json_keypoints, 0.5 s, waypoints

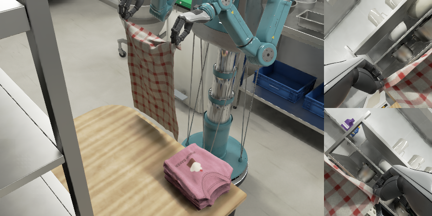R 515 -143 1302, 58 0 -81, 81 0 58, 0, tips 15 47 122, 20 54 124, 4 55 124. L 514 147 1302, 58 0 -81, -81 0 -58, 0, tips 16 -42 123, 22 -57 125, 4 -56 124. Base. Camera 1268 903 1848, -53 -58 -62, -74 67 0
{"right": {"points": [445.7, -143.6, 1399.8, 507.1, -143.3, 1296.2, 523.4, -143.2, 1307.8], "thumb": [15.1, 46.5, 121.6], "index": [20.2, 53.6, 124.4], "middle": [4.0, 55.0, 124.4]}, "left": {"points": [444.5, 147.1, 1399.5, 506.1, 147.0, 1296.0, 522.4, 147.0, 1307.7], "thumb": [16.4, -42.4, 122.6], "index": [22.4, -57.0, 124.8], "middle": [3.6, -55.8, 124.3]}, "base": [0.0, 0.0, 0.000]}

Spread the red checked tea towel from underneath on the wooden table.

{"right": {"points": [489.1, -144.3, 1399.5, 551.7, -143.9, 1296.7, 567.9, -143.8, 1308.5], "thumb": [18.1, 63.6, 113.2], "index": [19.8, 39.2, 117.9], "middle": [4.6, 48.0, 121.0]}, "left": {"points": [488.4, 147.5, 1399.4, 551.7, 147.5, 1296.9, 567.7, 147.5, 1308.8], "thumb": [18.3, -63.8, 112.4], "index": [19.8, -41.5, 118.4], "middle": [4.3, -48.5, 120.7]}, "base": [0.0, 0.1, 0.000]}
